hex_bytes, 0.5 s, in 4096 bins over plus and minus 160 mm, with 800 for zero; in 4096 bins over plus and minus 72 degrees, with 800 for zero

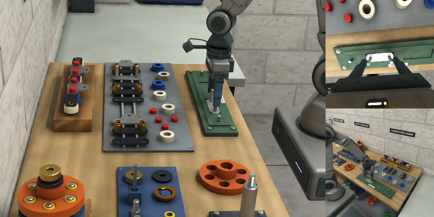R 179 653 1417, 0 100 0, -9 0 100, 81. Base. Camera 698, 2 44 90, 100 -5 0

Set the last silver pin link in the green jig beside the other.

9A795966B7FD803950300800800800
